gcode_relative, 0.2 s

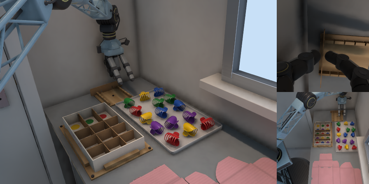R 925 248 85, 2 4 -100, -49 -87 -5, 7, tips 0 -16 176, 30 124 157, 0 14 178, -30 125 157. Base. Camera 47 -392 527, 77 45 -46, 47 -88 -8

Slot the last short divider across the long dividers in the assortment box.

G91 G1 X0.0 Y0.0 Z0.0 A0.0 B0.0 C0.0 S7.4
